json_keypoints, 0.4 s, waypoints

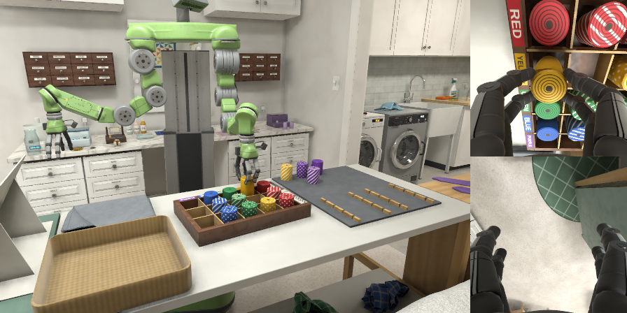R 179 -557 179, 0 0 -100, 100 1 0, 126, tips 18 -74 147, 18 74 147, -18 74 147, -18 -74 147. L 466 251 111, 0 0 -100, 94 35 0, 35, tips 19 26 146, 18 -25 146, -18 -25 146, -18 25 146. Base. Camera 1630 76 535, -96 11 -27, 11 99 -1
{"right": {"points": [179.6, -557.8, 298.9, 106.3, -558.5, 179.0, 252.4, -556.4, 178.8], "thumb": [18.4, -73.9, 146.7], "index": [18.4, 73.7, 146.7], "middle": [-18.4, 73.7, 146.7], "ring": [-18.4, -73.7, 146.7]}, "left": {"points": [466.4, 250.6, 231.3, 492.3, 260.3, 111.3, 440.3, 241.0, 111.3], "thumb": [18.8, 26.1, 145.9], "index": [18.4, -25.3, 146.1], "middle": [-18.4, -25.3, 146.0], "ring": [-18.4, 25.5, 146.1]}, "base": [0.0, 0.0, 0.000]}

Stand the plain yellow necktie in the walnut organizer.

{"right": {"points": [179.5, -558.0, 298.7, 106.3, -558.6, 178.8, 252.4, -556.5, 178.6], "thumb": [18.4, -73.8, 146.7], "index": [18.4, 73.6, 146.7], "middle": [-18.4, 73.6, 146.7], "ring": [-18.4, -73.6, 146.7]}, "left": {"points": [465.7, 250.4, 196.2, 484.9, 257.4, 76.3, 447.5, 243.5, 76.1], "thumb": [18.8, 17.1, 144.0], "index": [18.4, -13.3, 143.1], "middle": [-18.4, -12.3, 142.1], "ring": [-18.4, 13.5, 143.1]}, "base": [0.3, -0.1, 0.000]}
